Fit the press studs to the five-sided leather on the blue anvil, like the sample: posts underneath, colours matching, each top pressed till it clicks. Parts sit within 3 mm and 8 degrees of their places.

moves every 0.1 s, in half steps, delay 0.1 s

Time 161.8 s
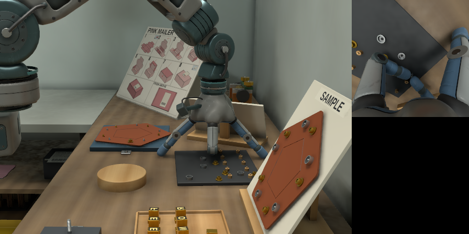C516 R520591494500600500507500600006t500488627i620500642m500512627r379500641e472478469

R498468501499494498500
R492448502499486498500
R480432502500478500500
R463422500500472500500
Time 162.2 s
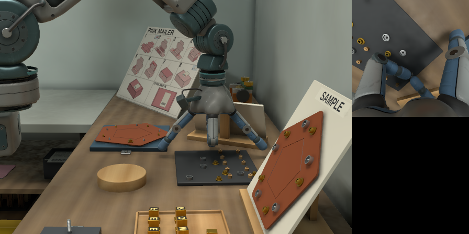C516 R519583494501600500500500600006t500488628i616500645m500512628r380500642e468471467

R448420502498466501500
R437424506498464501500e436456476
R434430510499464503500
R431432512501464502500
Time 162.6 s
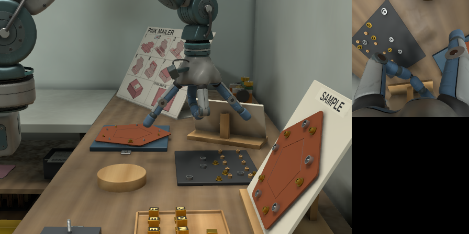C516 R510569495501600500479500598006t500488628i616500645m500512628r380500642e458463464

R433432519501464502500
R434432526499462503500
R437432531498462501500
R440434541498464501500
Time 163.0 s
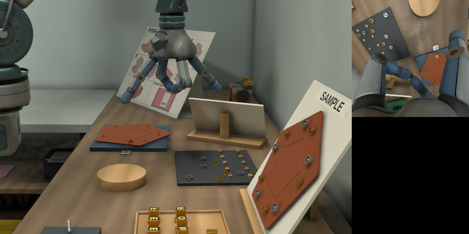C516 R496554498501600500454500589006t500488628i616500645m500512628r380500642e444455459

R440452545499468503500
R442484549499474503500
R453528543501482502500
R470566528
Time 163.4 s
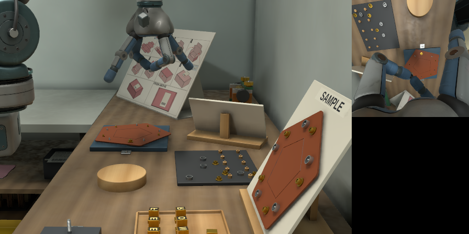C516 R482545508500600500433500574006t500488628i616500645m500512628r380500642e437452460

R485590513
R494598506
R497598504
R500596500e533536539
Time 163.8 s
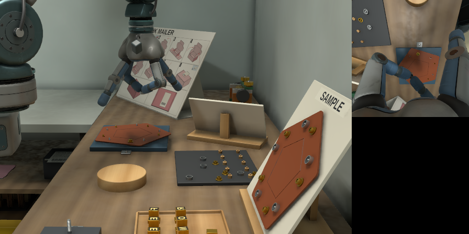C516 R478564511500600500432500573006t500488628i616500645m500512628r380500642e443456468

R502588499e529540532
R501574497
R500556500
R500538500
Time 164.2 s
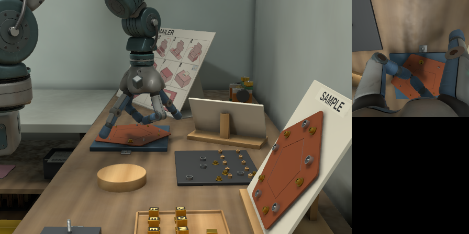C516 R478582511499600500432500573006t500488628i616500645m500512628r380500642e448463474

R500520500
hold
hold
hold
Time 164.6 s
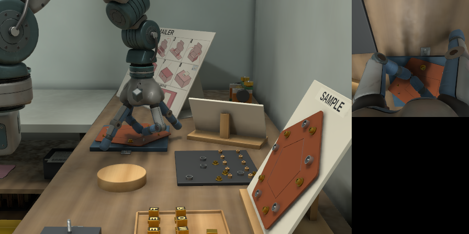C516 R478585511500600500432500573006t500488628i616500645m500512628r380500642e449464475

R502508499
R502516499499500498500
R502516499
R500514500
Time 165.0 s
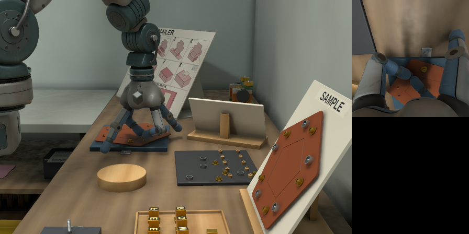C516 R479588511500600500432500573006t500488628i616500645m500512628r380500642e450466477

R500518500
R500520500m500498498
R500524500
R500530500
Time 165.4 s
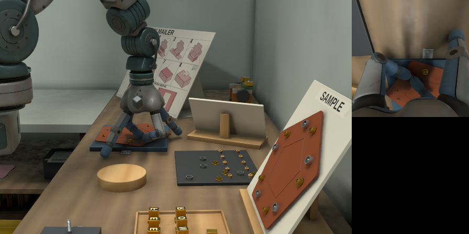C516 R479590511501600500432500573006t500488626i616500645m500512625r380500642e451467478

R500528500
hold
hold
R499506498t500500502m500499502
R499490498t500500501i499500500m500500501
